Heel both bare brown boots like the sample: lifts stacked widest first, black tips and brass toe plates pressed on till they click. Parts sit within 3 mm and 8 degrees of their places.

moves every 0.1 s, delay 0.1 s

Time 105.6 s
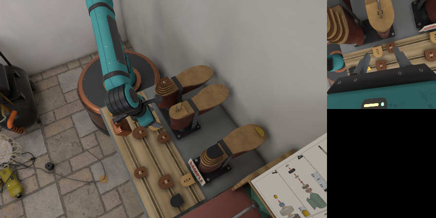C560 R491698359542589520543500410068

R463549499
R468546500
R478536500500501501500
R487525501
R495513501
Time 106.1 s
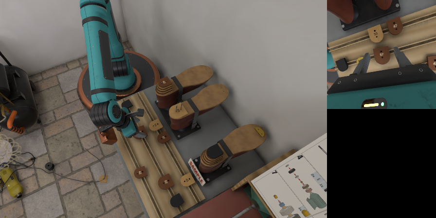C560 R475719358542589518540500408068

hold
hold
hold
R499506502
R499513503
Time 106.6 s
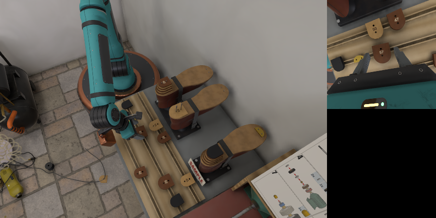C560 R474722358542589518539500408068

R499516502499499500500
R500513502
R500508501
R500503501
hold
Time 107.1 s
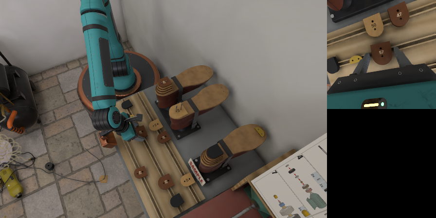C560 R473728358542589518540500408068

R500499501500501500478
hold
hold
hold
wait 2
R501493501500500500508
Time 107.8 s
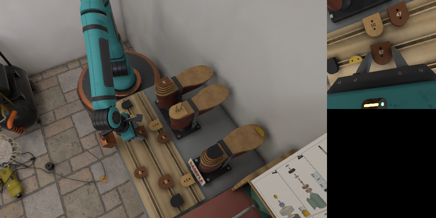C560 R473728358542589517539500408056

R502485502
R506472502
R511461503500499500500
R517450504500498500500
R522444505500498500500
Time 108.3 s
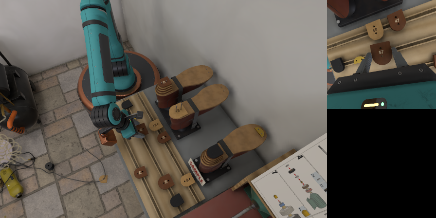C560 R475721358542589517539500408057

R525442505500498500500
R527441505500497500500
R529442505500497499500
R531444506500497499500
R533446506500497499500
